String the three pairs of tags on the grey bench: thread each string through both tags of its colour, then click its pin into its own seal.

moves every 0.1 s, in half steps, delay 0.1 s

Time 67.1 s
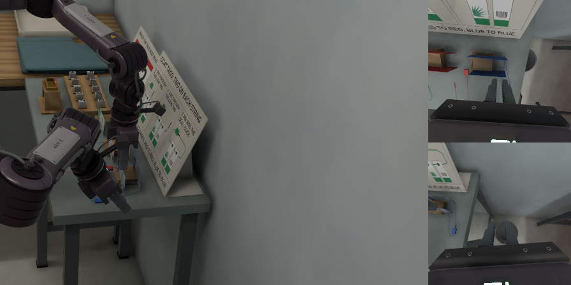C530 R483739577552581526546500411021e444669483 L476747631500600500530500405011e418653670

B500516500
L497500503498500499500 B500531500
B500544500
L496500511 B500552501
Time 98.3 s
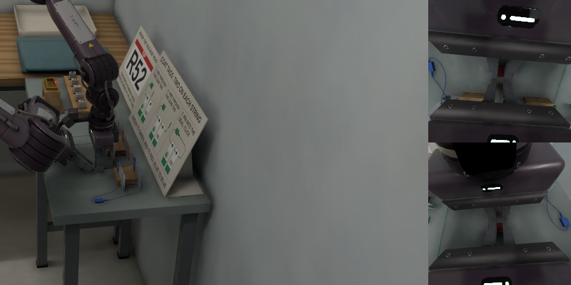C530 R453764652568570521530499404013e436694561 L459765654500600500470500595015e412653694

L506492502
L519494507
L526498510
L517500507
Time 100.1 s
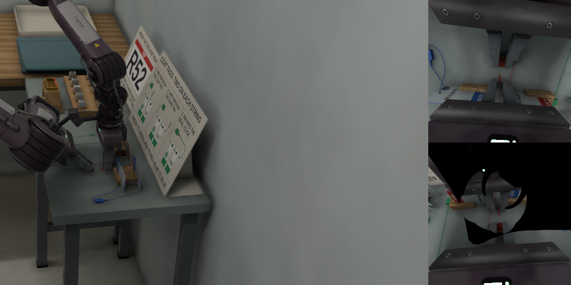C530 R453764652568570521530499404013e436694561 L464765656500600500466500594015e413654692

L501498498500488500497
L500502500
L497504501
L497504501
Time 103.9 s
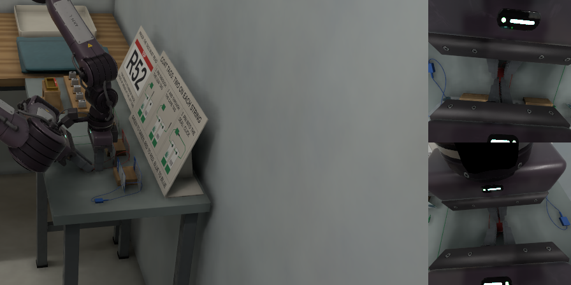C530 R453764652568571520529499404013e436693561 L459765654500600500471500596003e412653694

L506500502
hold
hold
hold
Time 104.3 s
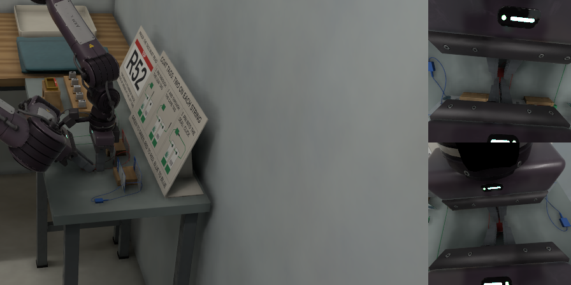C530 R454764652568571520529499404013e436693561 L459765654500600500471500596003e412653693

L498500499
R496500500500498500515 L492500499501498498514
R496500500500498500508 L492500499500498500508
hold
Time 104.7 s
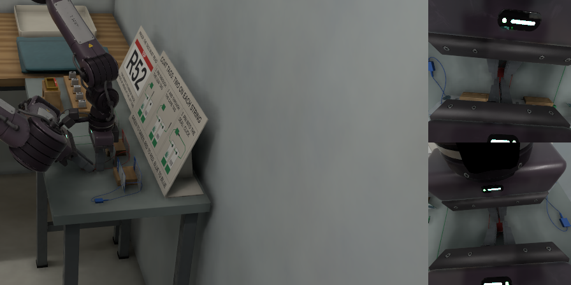C530 R454764652568571521530499405013e436693561 L459765654501600500470500595003e412653694

L494500498
hold
hold
R498496499 L497494501
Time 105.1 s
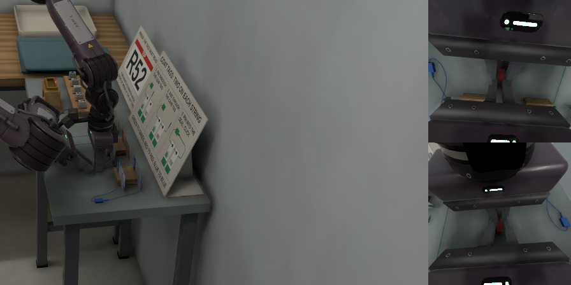C530 R453764652568570521530499405021e437693561 L458765654500600500470500595011e412653694

R488482497 L500476500
R478466491 L504452501
R478456480499498502500 L506430502
R488454470 L504422501500496500500
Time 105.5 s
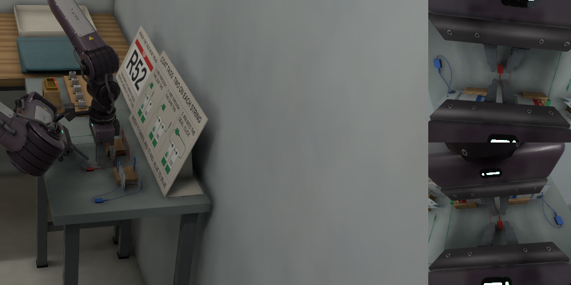C530 R450757650567571521531500405021e435696556 L459756654500600500470500595011e411647696

R509462456499496504500 L505440504500472500500
R526470446498494506500 L505464504500446500500
R536474441497492507500 L505482509500426500500
R536474441497492507500e483498435 L503490510500414500500
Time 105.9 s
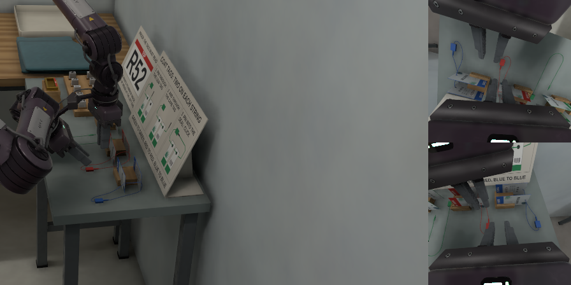C530 R455750639563574523535500406021e431697541 L461746655500600500437500578011e410645699

R535474441497492507500e484494444 L501492509500412500500
R536474441497492507500 L503492510500412500500
R537474439497494507500 L501492507500410500500e499508502
R535474439495494507500 L501494509500410500500e500498500
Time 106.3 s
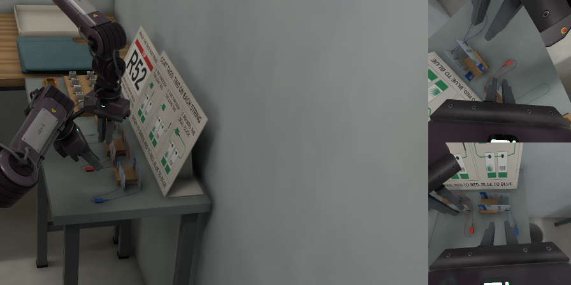C530 R463745625557578525541500409021e428694528 L462745657500600500402500520011e409648701

R534474442496492505500 L503494510500410500500e501496496
R532476446498494506500 L503496510500410500500e501498496
R525482458498496506500 L504498512498412499500e498506499
R517486473499496504500 L503502514498412499500e499502502
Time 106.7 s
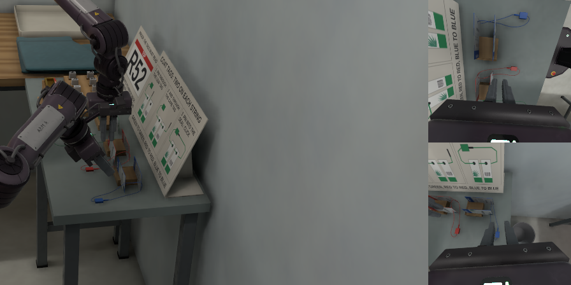C530 R470740614552581526545500411021e427687519 L463744659500600500411500454011e408648702

R508492486 L503504514500410500500e502506501
R501496496 L504504512500410500500e503512499
L503506514500412500500e502510501
L505504515500412500500e503510499
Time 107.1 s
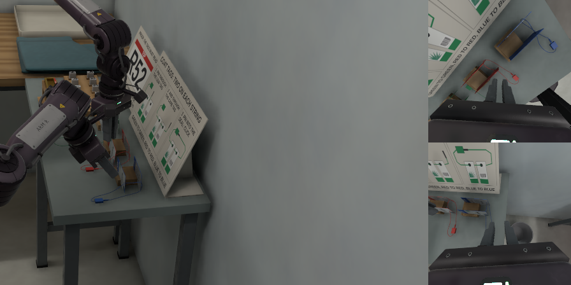C530 R472739612551582527546500411021e426685517 L464746662500600500461500408011e408649702

L503504514500412500500e503506499
L502502512500418500500e501504496
L501502509500436500500e503508497
L500502506498456499500
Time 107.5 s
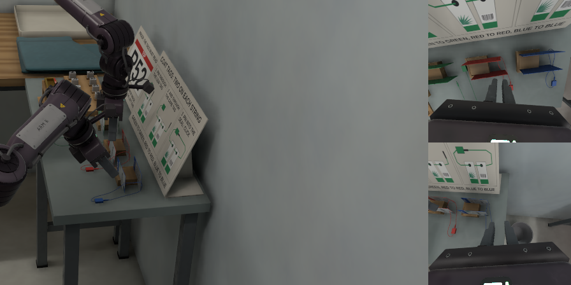C530 R472739612551582527546500411021e426685517 L465747665500600500520500402011e408650703

L500500504499476497500
hold
L497498501500500500500
hold
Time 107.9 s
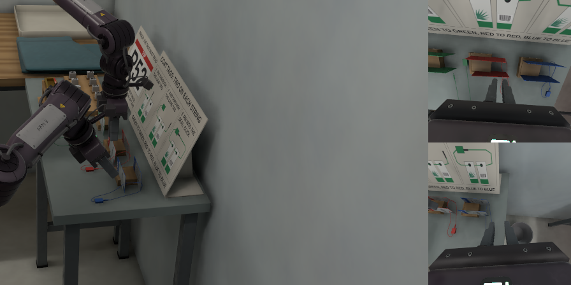C530 R472739612551582527546500411021e426685517 L466747665500600500530500405011e408651704

B500501500
B500509500
B499523500
B498538500
B498548500
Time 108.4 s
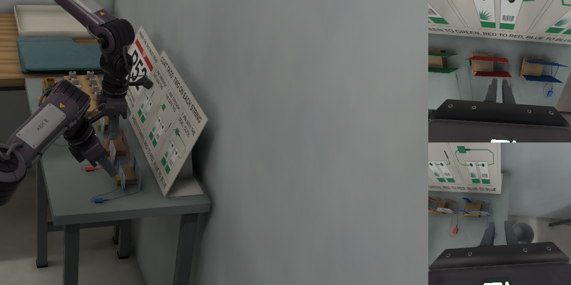C530 R470739617551582527546501411021e423685526 L464747670500600501530501405011e404651713

B498554501
B498554501
B498547500
B499535499
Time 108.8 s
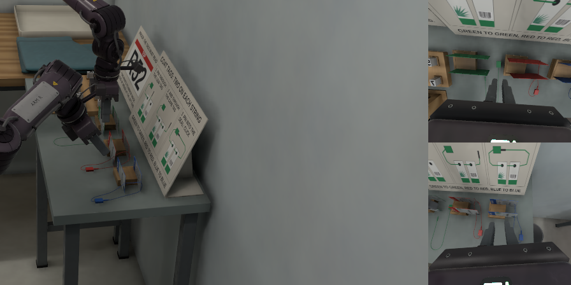C530 R462739641551582526546500411021e416685548 L456747695500600500530499405011e397651734

B499521500
hold
hold
hold
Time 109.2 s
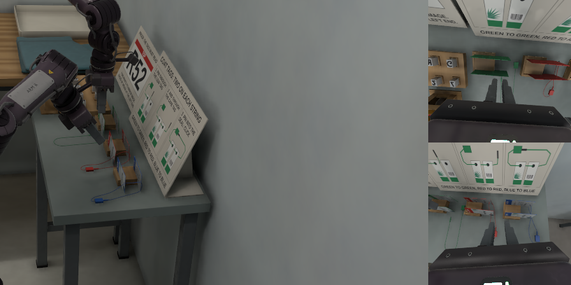C530 R459739648551582526546500411021e414685553 L453747702500600500530500405011e395651739

hold
hold
hold
hold
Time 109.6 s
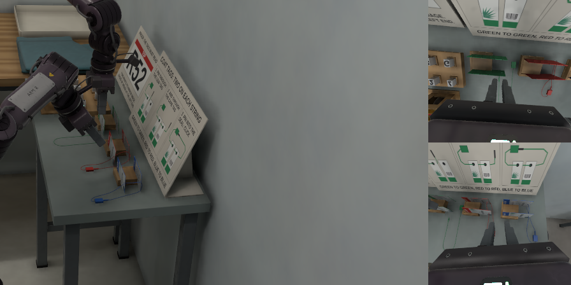C530 R459739647551582527546500411021e414685553 L453747701500600500530500405011e395651739

hold
hold
L505502483500500500496
L513506467
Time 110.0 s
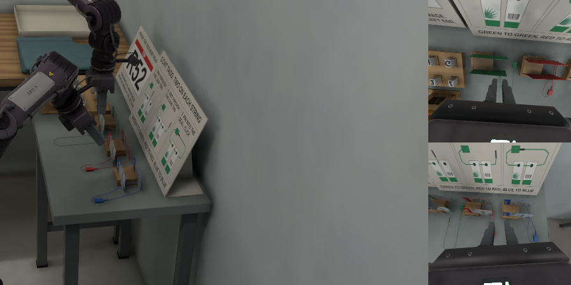C530 R459739648551582527546500411021e414685553 L453747701500600500530500405011e396652738

L523514458
L532522463
L539534483
L543544504
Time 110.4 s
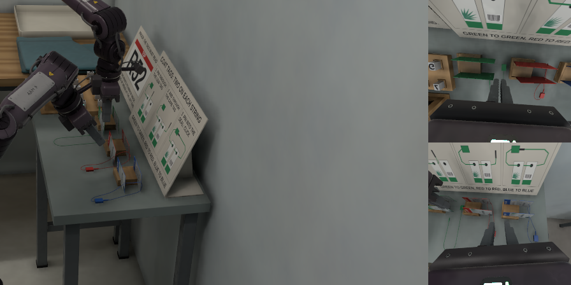C530 R459739647551582527546500411021e414685553 L460751692500600500530500405003e401656726

L543548515
L535546514
L518538509
L501530503
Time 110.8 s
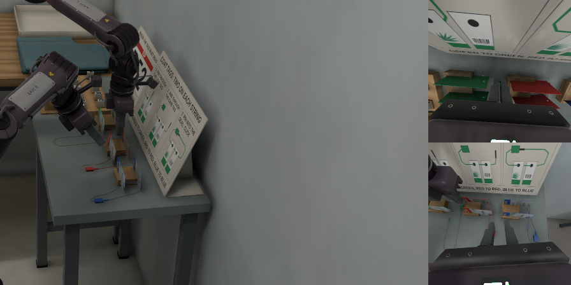C530 R459739648551582527546500411021e414685553 L469762695500600500530500405003e403664713

L484516498
L468504494
L460498493
L459496490
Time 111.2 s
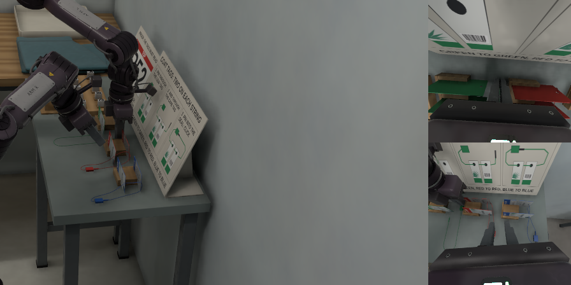C530 R459739647551582527546500411021e414685553 L465765693500600500530500405003e401664719

L460496488e494490530
L460498488
L463498490
L471496493500500500509
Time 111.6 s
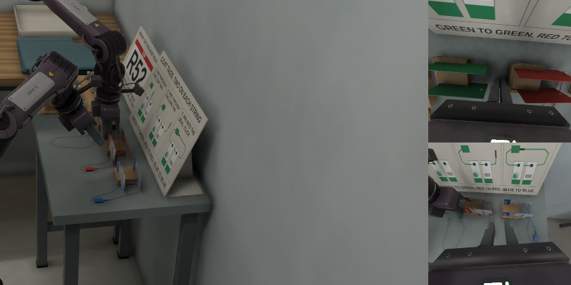C530 R459739647551582527546500411021e414685553 L457765691500600500530500405003e400663727

L484490498
L491482501
L483478506
L467480513499498502500
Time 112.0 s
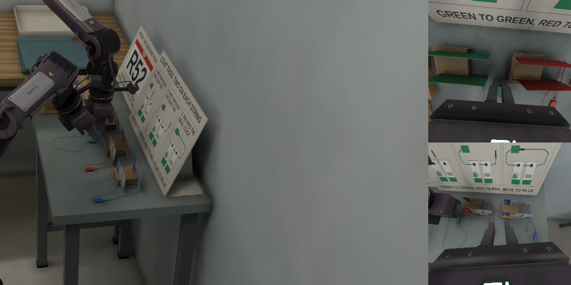C530 R459739647551582527546500411021e414685553 L454762690501600500530500405012e399661730

L455488525499492502500
L452496533500490500500
L464508524500492500500
L482516512
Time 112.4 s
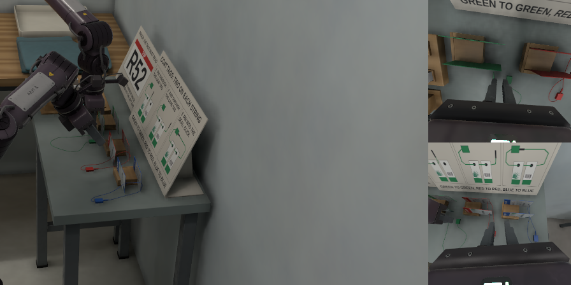C530 R459739648551582527546500411021e414685553 L445760696500600500535500406012e394661740

L494512504500498500500
L497502501
hold
hold
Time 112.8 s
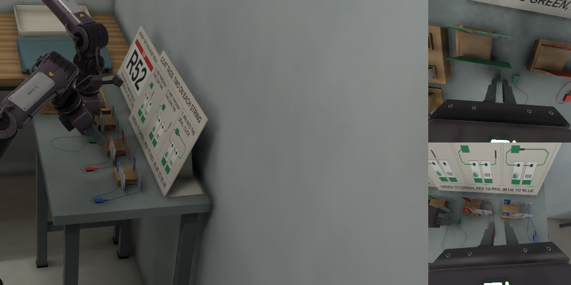C530 R459739647551582527546500411021e414685553 L444763696500600500537500407012e393662740

hold
hold
L499508502
L499516504500498500500
L499514504
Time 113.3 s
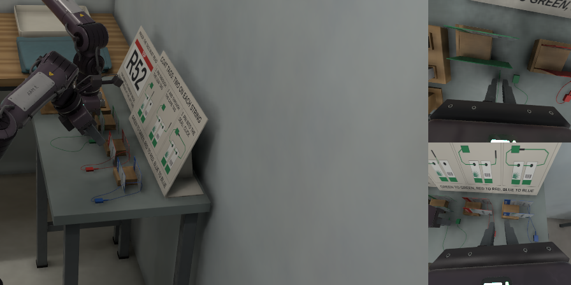C530 R459739647551582527546500411021e414685553 L444764697500600500537500407012e393663740

L497508501
hold
hold
L496500500500500500497
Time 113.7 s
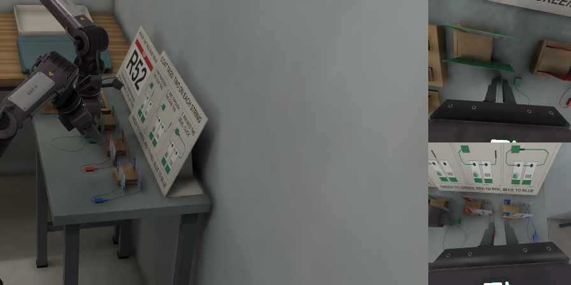C530 R459739648551582527546500411021e414685553 L444765697500600500538500407012e393663740

hold
hold
hold
L497500501500500500497
hold
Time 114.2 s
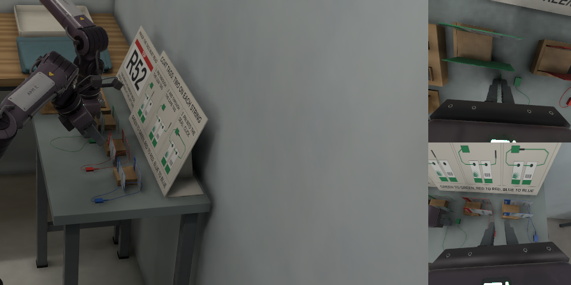C530 R459739647551582527546500411021e414685553 L444765697500600500538500407003e393663740

hold
L500488500e504492495
L502476501e506484496
L506470500500508500500e506482496
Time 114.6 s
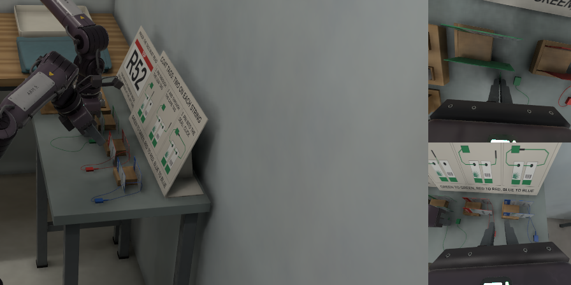C530 R459739648551582527546500411021e414685553 L444763697500600500537500407003e394661740

L513470501500514500500e508480490
L516476502500512500500e510486487
L516488504
L506496502
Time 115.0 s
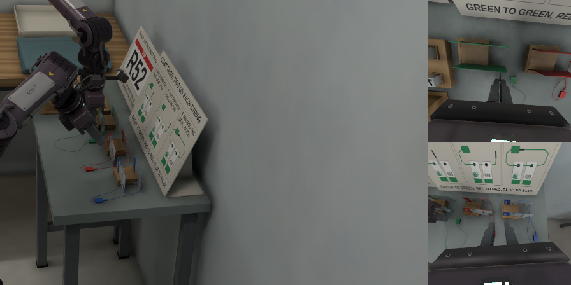C530 R459739647551582527546500411021e414685553 L448759697500600500530500405003e395658739

hold
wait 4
L497500501
hold
hold
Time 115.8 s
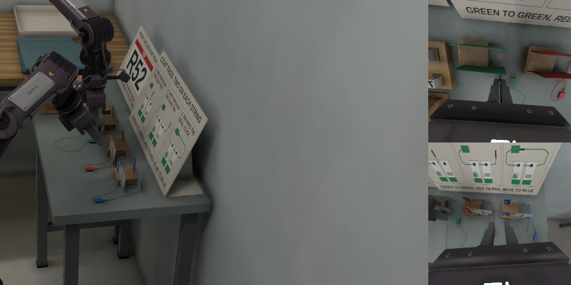C530 R459739648551582527546500411021e414685553 L448759697500600500530500405003e395658738

hold
L499498502
L501498503
L503498503
L505498504
L509498504
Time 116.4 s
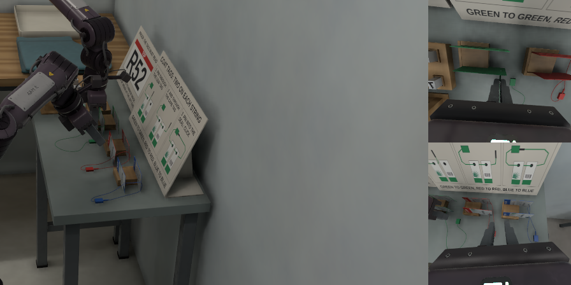C530 R459739648551582527546500411021e414685553 L449758698500600500530500405003e395658738

L513498505
L515498506
L515498506500500500508
hold
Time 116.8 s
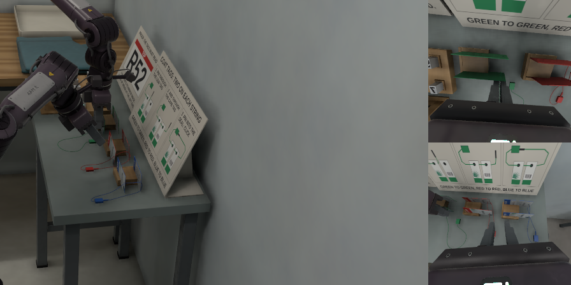C530 R459739647551582527546500411021e414685553 L452758699500600500530500405003e396658736

L499500502
hold
hold
hold
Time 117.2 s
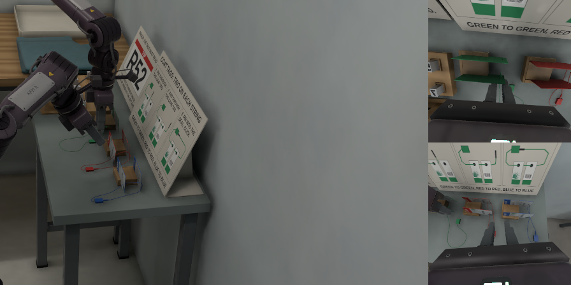C530 R459739648551582527546500411021e414685553 L453758699500600500530500405011e397659735

L497496501
L497486501
L496474500
L494466500
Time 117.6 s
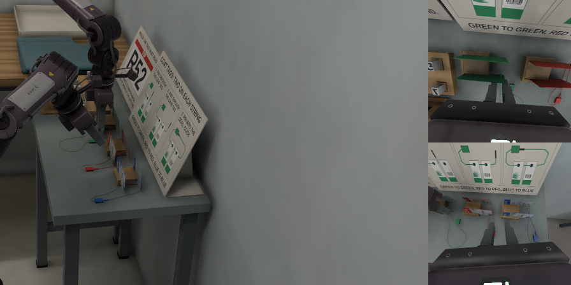C530 R459739648551582527546500411021e414685553 L453756699500600500530500405011e396657736

L498462499
L506468502
L513478505
L522488509
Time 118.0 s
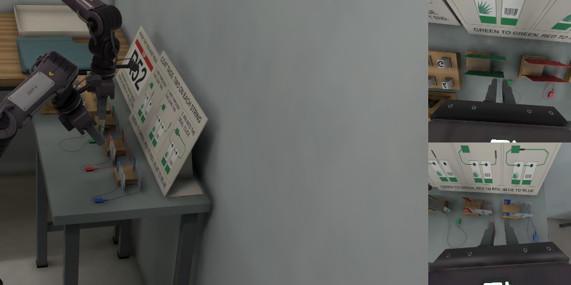C530 R459739648551582527546500411021e414685553 L455749699500600500530500405011e396654737

L528500511
L520518508
L511532504
L501542503
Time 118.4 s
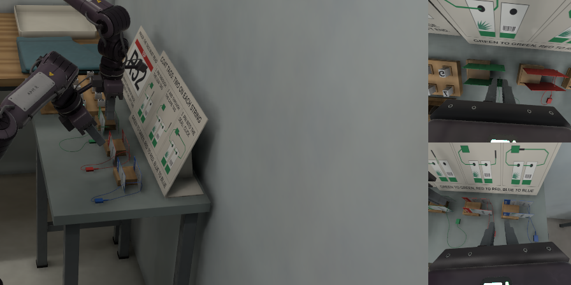C530 R459739647551582527546500411021e414685553 L460753701499600500530500405011e398656732

L496542500e501520486
L492526499
L490508498
hold
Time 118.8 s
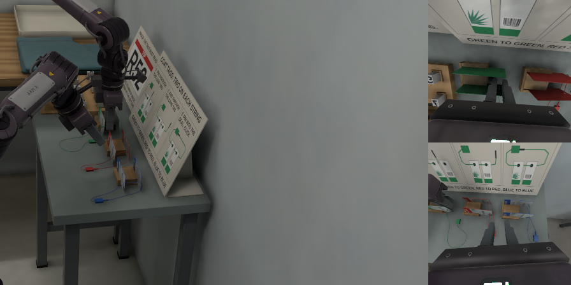C530 R459739648551582527546500411021e414685553 L459759701500600500530500405011e398659731

L496498500
hold
L497498501500500500497
hold
hold
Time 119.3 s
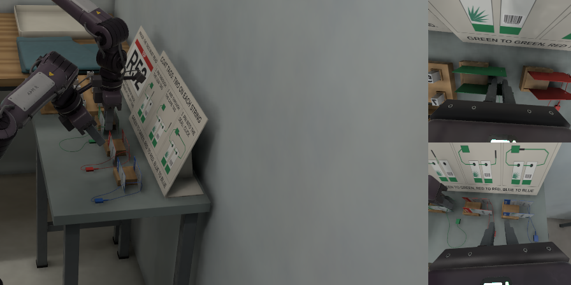C530 R459739647551582527546500411021e414685553 L459759701500600500530501405011e398659731

hold
L496498500498500499497
hold
L497500501
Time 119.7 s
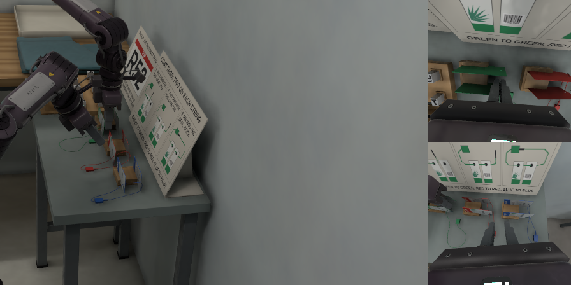C530 R459739647551582527546500411021e414685553 L458759701500600500530500405003e398659732

hold
hold
L497498501500500500507
hold
hold
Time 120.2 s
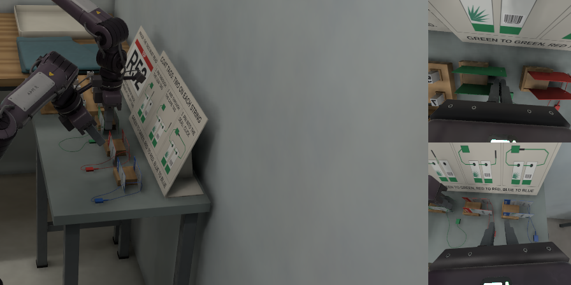C530 R459739648551582527546500411021e414685553 L459759701500600500530500405003e398659732

hold
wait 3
R491504512501500498500 L506498502
R483510521501502496500 L512496507
R478514528502502494500 L512496513
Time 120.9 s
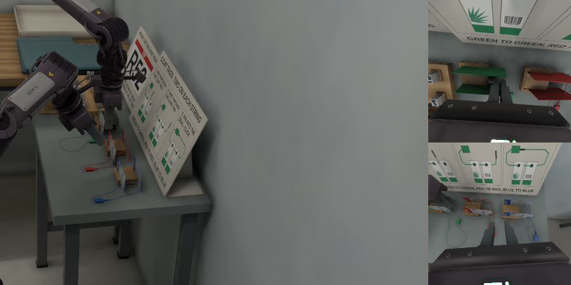C530 R458740649552581527546500411021e414687554 L460759701500600500530500405003e399659730

R477514530503502493500 L509494521
R477514532503502493500 L497494533
R477516532503500493500 L488496547
R477516532505500493500 L482498555
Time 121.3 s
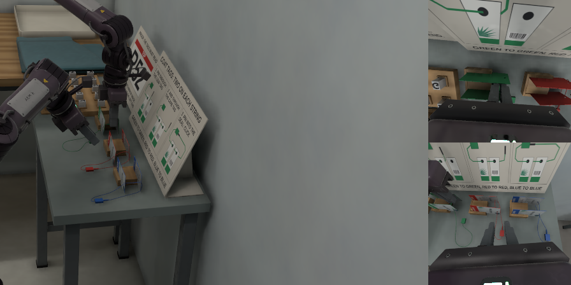C530 R454744656556578528545500410021e413690557 L461758707500600500530500405003e397659734

R477514532505502493500 L479496558
R477514532503502493500 L480496555
R477516530503500493500 L484496545e489490522
R480514529503500493500 L490498526
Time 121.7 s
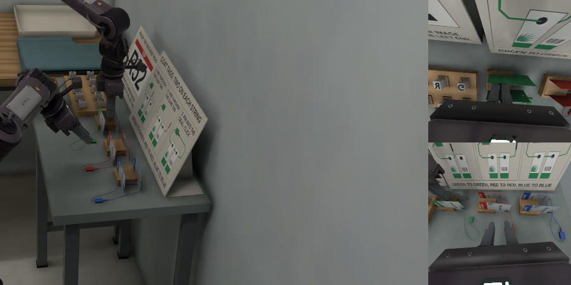C530 R449747663560574529544500410021e416690560 L458758719500600499530500405003e393657742

R480514529504502495500
R482512523504502495500 L501498486
R484508517 L506498468
R491504507501500498500 L510498452
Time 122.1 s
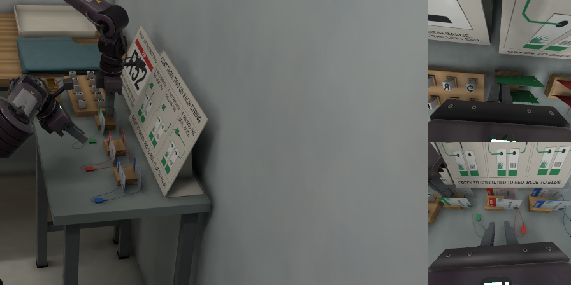C530 R445751668564571530543500410021e420688566 L458758719500600499530500405003e394657740

L514498443
L516498438
L518500438
L517502442
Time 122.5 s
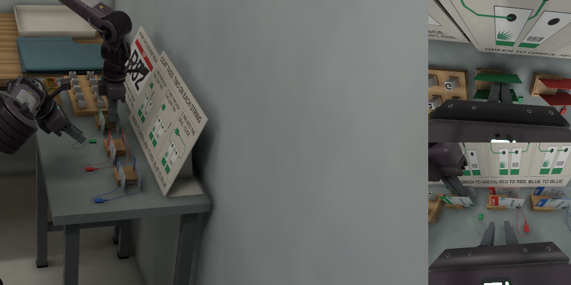C530 R445751669564571530543500410021e421688566 L461758706500600500530500405003e399659730

L515504448
L516504461501500498500
L520504478
L524510494
